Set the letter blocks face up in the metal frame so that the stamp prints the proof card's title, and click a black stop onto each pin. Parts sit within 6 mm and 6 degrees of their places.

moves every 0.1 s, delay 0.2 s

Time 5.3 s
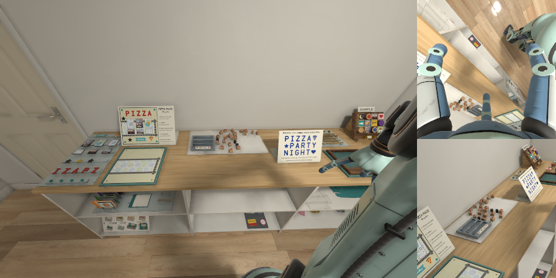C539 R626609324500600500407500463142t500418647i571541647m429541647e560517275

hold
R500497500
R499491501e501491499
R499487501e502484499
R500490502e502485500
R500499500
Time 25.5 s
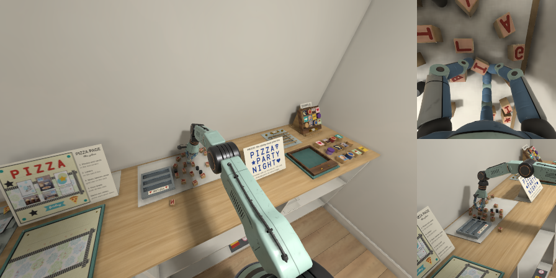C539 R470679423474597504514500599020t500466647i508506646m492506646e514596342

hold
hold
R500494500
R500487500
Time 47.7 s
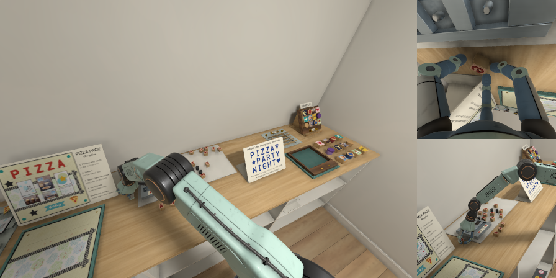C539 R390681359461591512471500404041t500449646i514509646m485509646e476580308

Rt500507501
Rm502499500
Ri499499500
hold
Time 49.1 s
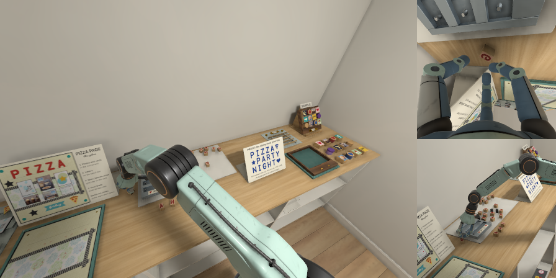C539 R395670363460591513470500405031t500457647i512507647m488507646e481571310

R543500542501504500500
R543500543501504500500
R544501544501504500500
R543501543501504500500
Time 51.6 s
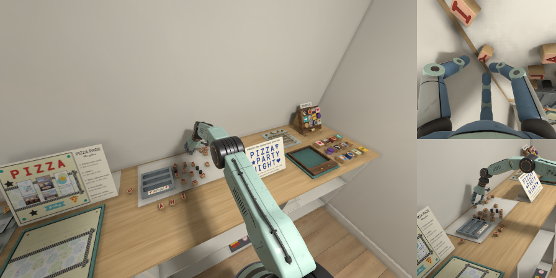C539 R469673436466591525449504414031t500457647i512507647m488507646e517591342

R500512500
R500508500
R500505500
hold
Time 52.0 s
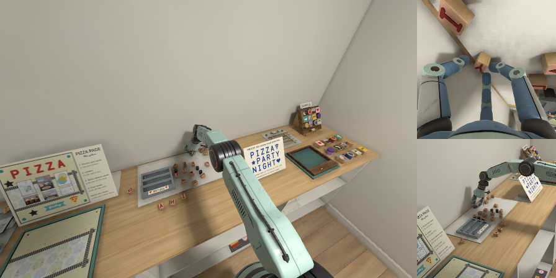C539 R469678435467591525448505414031t500457647i512507647m488507646e516594342

hold
hold
Rt500515500i497498500m503498500
hold
hold
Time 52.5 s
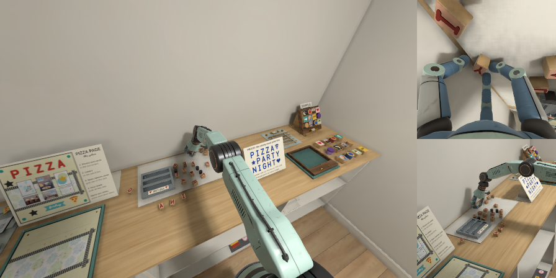C539 R469679436467591525448505414030t500458647i511507647m488507646e516595342

hold
Rt500504499i499499499m502499500
Rt500505498i498498499m503498500
Rt500506497i497497498m504497499
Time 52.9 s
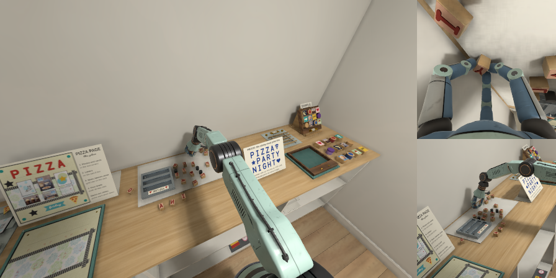C539 R469679436467591525448505414019t500470647i509506647m490506647e516595342

Rt500506497i497496498m503496498
Rt500506497i497495498m502495497
hold
hold
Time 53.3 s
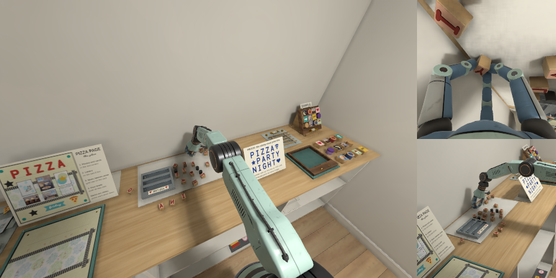C539 R469679436467591525448505414016t500472646i508506647m493506647e516595342

hold
R500494500
R500487500
R500480500
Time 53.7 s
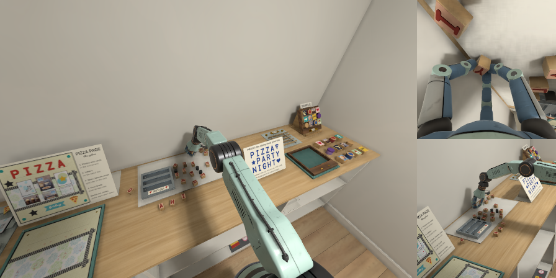C539 R469679435467591525448504414015t500471646i508505646m492505646e516594342

R499479498
R494485491500499500500
R486493482500497500500
R476497470500496500500
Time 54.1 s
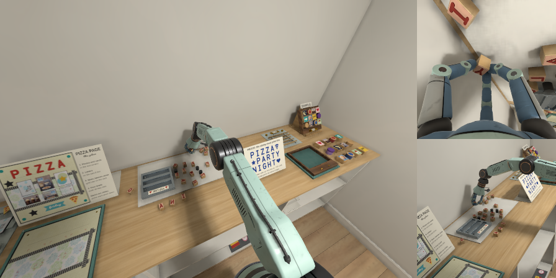C539 R469671435467591525448505414015t500471646i508505646m492505646e516587341

R469498461499495500500
R464499454499494499500
R462500450500494499500
R461499449500494500500
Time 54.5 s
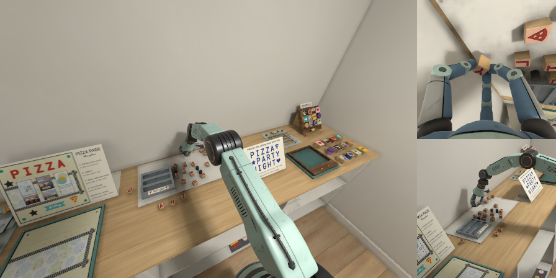C539 R457670421465591522454504411015t500471646i508505646m492505646e510575334

R460499449499493500500
R460500449499493500500
R460500449499494500500
R461499450500494500500
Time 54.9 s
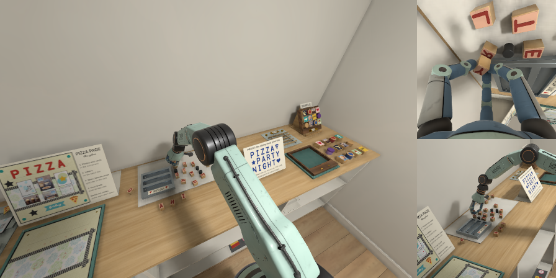C539 R440670399464591519463505407015t500471646i508505646m492505646e501565325

R460499449500493500500
R461500449499493500500
R460500449499494500500
R461500450500494500500
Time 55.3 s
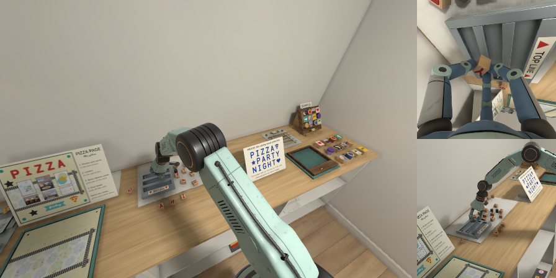C539 R423670377462591516472505404015t500471646i508505646m492505646e493561315

R462500451500494501500
R465501455500494501500
R469503461500495500500
R478505472500496500500
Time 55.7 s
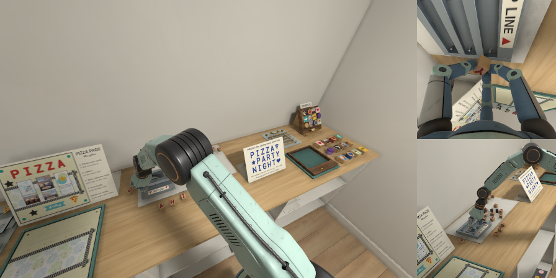C539 R406670356461591512480505402015t500471646i508505646m492505646e484560305

R485507481
R492510491499499501500
R498514497
R501517500
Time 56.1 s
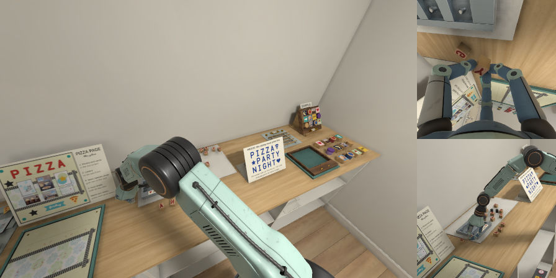C539 R397672345460591511485505401015t500471646i508505646m492505646e480563302

R500517500
R500513501
R500507501
R500504500
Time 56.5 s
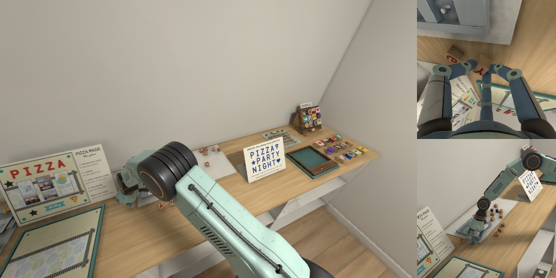C539 R396679344460591510485504401015t500471646i508505646m492505646e478567303

hold
hold
hold
Rt500484500i506503500m494503500
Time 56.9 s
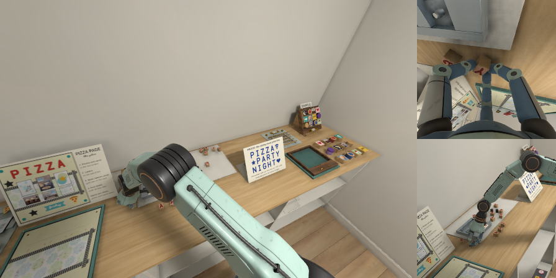C539 R396681344460591510485504401015t500471646i508505646m492505646e478568303

Rt500479500i509505500m491505500
Rt500478499i509506499
Rt500493500i502502500m498502500
Rt500504501i498499501m502499501
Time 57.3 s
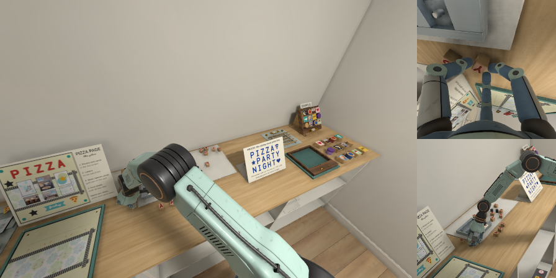C539 R396681344460591510485504401029t500459646i512507646m488507646e478568303

Rt500507501i497497501m503498500
Ri497498500m503498500
Rt500502500
Ri499499500
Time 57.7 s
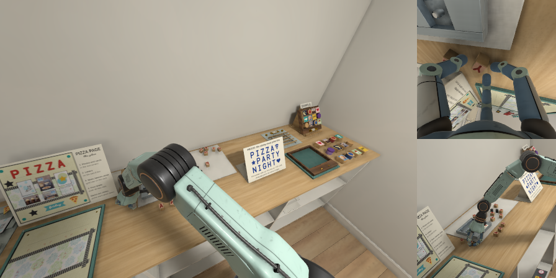C539 R396681344460591510485504401034t500455646i513508647m487508647e478568303

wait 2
R500493500
R500485500
R500477500
R501474501500501500500
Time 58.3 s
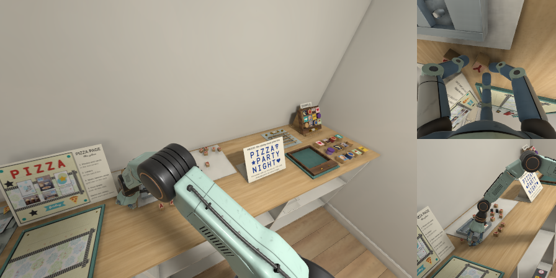C539 R396679344460591510485504401031t500456646i512507647m488507646e479566303

R507483506497508500500
R515493513493516500500
R525497523489527500500
R533496531486537501500
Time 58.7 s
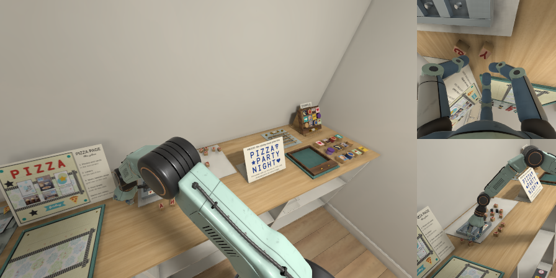C539 R399671346461591511477501403031t500456646i512507647m488507646e482560303

R538496535484544501500
R541497537483547501500
R543498538483549502500
R542499538485549502500
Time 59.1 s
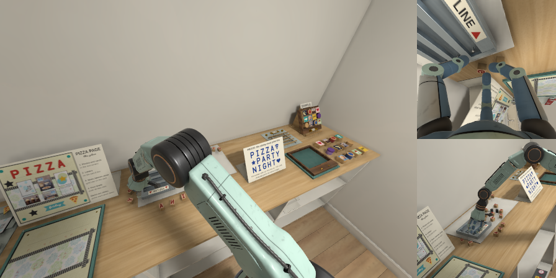C539 R413669359465593512429482432031t500456646i512507647m488507646e489558309

R542498538486549502500
R542498539486550502500
R542499539487550502500
R543501539487551503500
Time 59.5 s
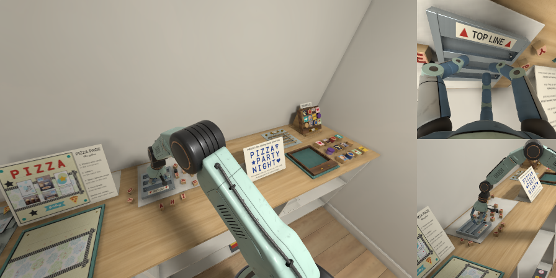C539 R432668376471595514404471502031t500456646i512507647m488507646e497557316

R542502538488551503500
R542502537490550503500
R542502538491551503500
R542502539491551504500
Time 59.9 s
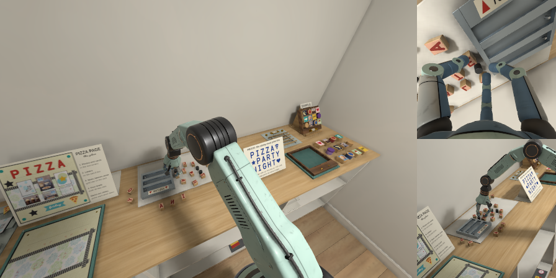C539 R448669390477596515429473565031t500456646i512507647m488507646e503559322

R542502538492551504500
R542502538493551504500
R543502538494552505500
R541502538495551505500
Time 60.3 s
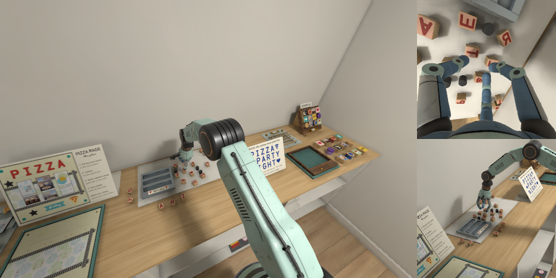C539 R470669409485597517505484599031t500456646i512507647m488507646e512566331

R542502539496552505500
R541503537497551505500
R537503533498545505500
R533504529499539504500
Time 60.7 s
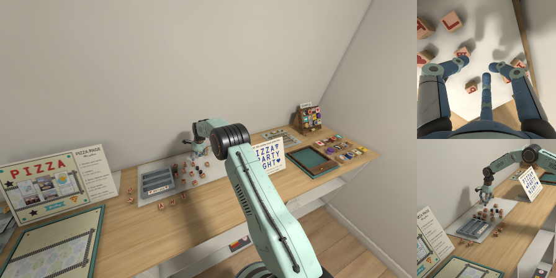C539 R488670425491598519573494568031t500456646i512507647m488507646e520576338

R524503522499529503500
R515503515500520502500
R507501507501510501500
R502501502
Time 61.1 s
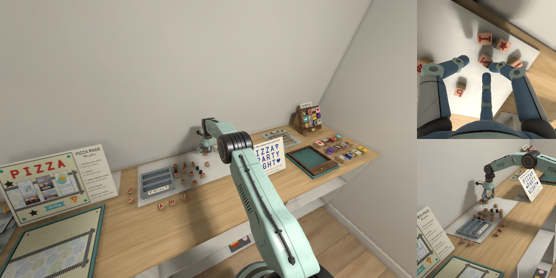C539 R501672436495598520598500522031t500456646i512507647m488507646e524587343

hold
R500500500500500500500
hold
hold
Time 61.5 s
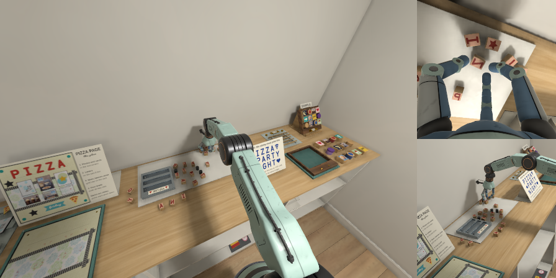C539 R502672437496598521599501516031t500456646i512507647m488507646e524587343

hold
R499504499500500499500
R499508498
R500510498
R500510499
R500510500499501500500
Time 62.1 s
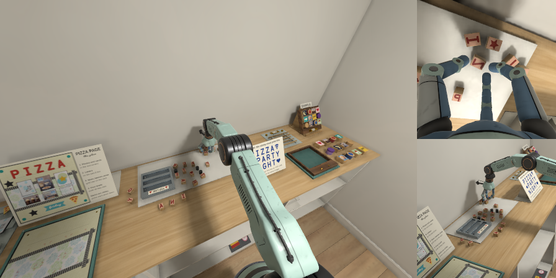C539 R502674437497598521599500516031t500456646i512507647m488507646e524588343

R500510500
R500508500500500500500
R500504500
R500502500
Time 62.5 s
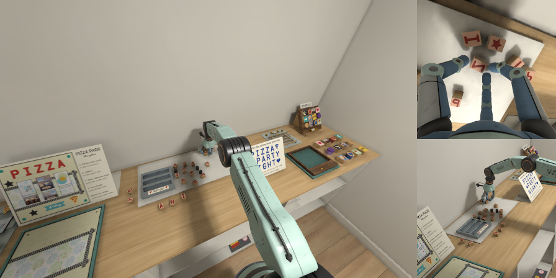C539 R502678436497598520599500516031t500456646i512507647m488507646e524591344

hold
hold
hold
Rt500510500i497498500m503498500
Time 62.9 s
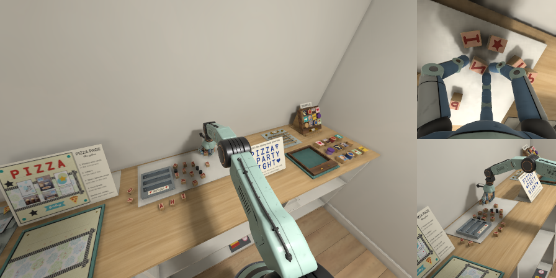C539 R502679437497598520599500516031t500456646i512507647m488507646e524591344

hold
hold
Rt500504500i498499500
Rt500505500i497499499m502498500
Rt500507500i497498499m503497500
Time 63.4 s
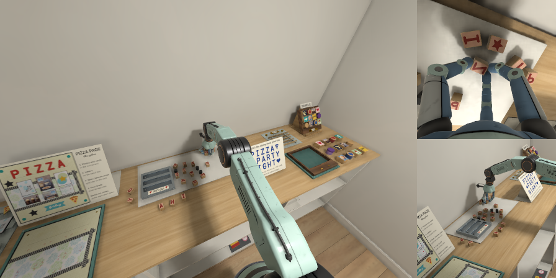C539 R502679437497598520599500516023t500464647i510506647m491506647e524591344

Rt500508499i497497498m504496499
Rt500508498i497495498m504495498
Rt500508497i498494498m503494497
Rt500508496i498493498m502493497
hold
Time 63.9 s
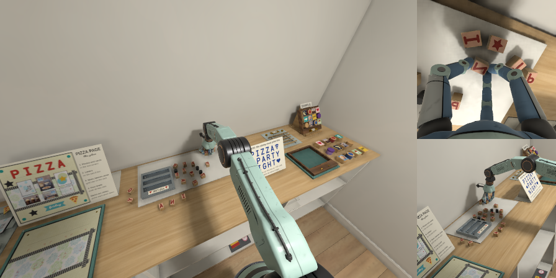C539 R502679437497598520599500516020t500466647i508506647m492506648e524591344

hold
R500494500
R500487500
R500480500
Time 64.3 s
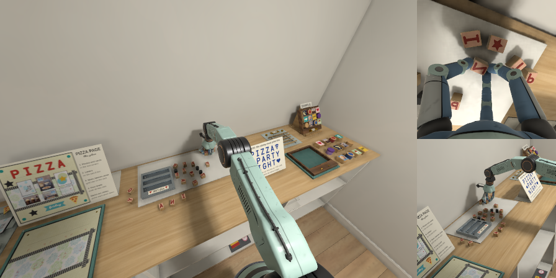C539 R502679437497598520599500516020t500465646i508505647m492505647e524591344

R500478499500501500500
R501484491499505500500
R503493480499511500500
R506497466499518500500
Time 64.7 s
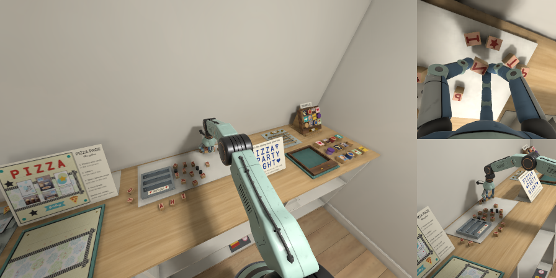C539 R502672436497598520599500515020t500465646i508505647m492505647e524586343

R507498455499524500500
R509498448499528499500
R509500444499531499500
R508502448499529499500
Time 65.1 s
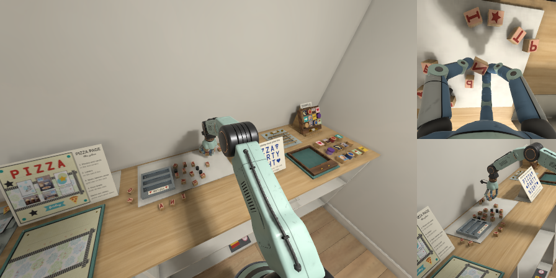C539 R505670420503598519599500485020t500465646i508505647m492505647e523563334

R508504455500525499500
R506505467500518499500
R504506478500512499500
R502509490
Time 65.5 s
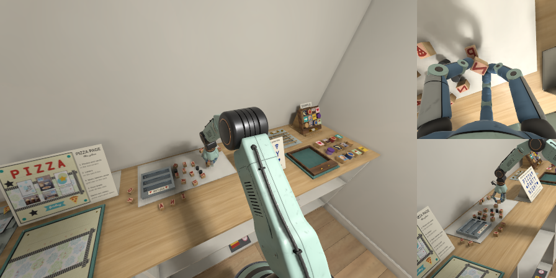C539 R508671399511598518585500448020t500465646i508505647m492505647e522552326

R500512497499502500500
R500513500
R500512500
R500509500
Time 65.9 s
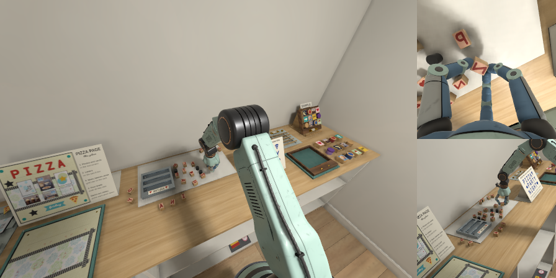C539 R509675395512598516581500441020t500465646i508505647m492505647e521553326

R500507500
R500504501
R500502500
hold
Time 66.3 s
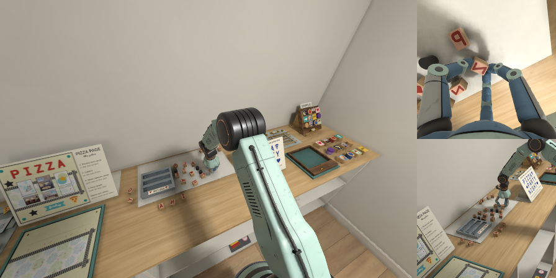C539 R509679395512598516581499441020t500465646i508505647m492505647e521555328

hold
hold
Rt500488500i506503500m494503500
Rt500481499i509505500m491505500
Rt500478498i508505499m492505499
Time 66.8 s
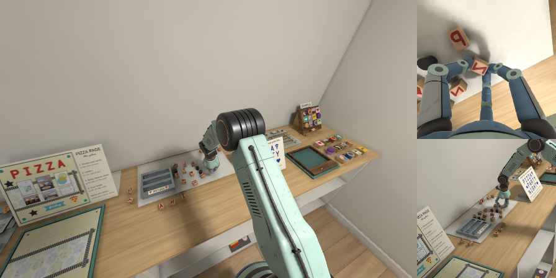C539 R509679395512598516581500441020t500465646i508505647m492505647e521555328

Rt500495500i503502500m497502500
Rt500507501i498499500m502499500
Rt500511502i497498501m503498501
hold
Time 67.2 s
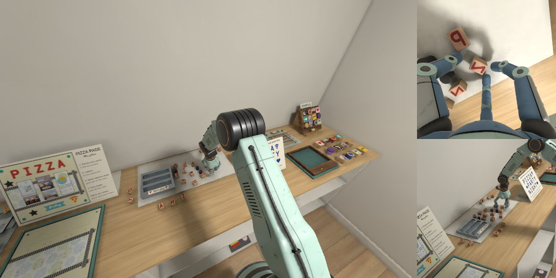C539 R509679395512598516581500441043t500447645i515509646m485509646e521555328

Rt500503500i498499500m502499500
hold
Rt500501500
hold
hold
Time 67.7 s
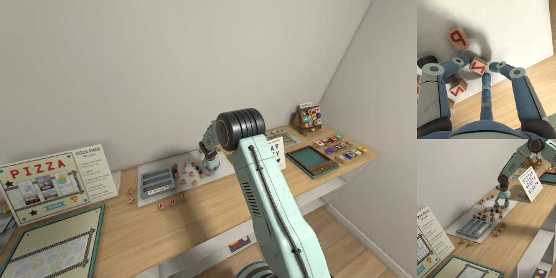C539 R509679395512598516581500441031t500457647i512507647m488507647e521555328

R500495500
R500489500
R500484500
R500482501500498500500
R498486505500491498500
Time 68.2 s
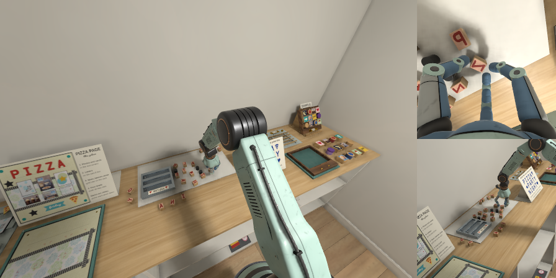C539 R509675395512598516581500441031t500457647i512507647m488507647e521553326

R495491510500483496500
R491494516499472494500
R489494521499463492500
R488496525499456489500
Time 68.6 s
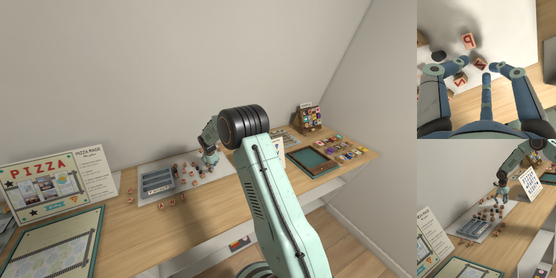C539 R507670399513597519593495463031t500457647i512507647m488507647e521552325

R487497527499453488500
R487497527499452487500
R487497527499452486500
R486498528499452484500
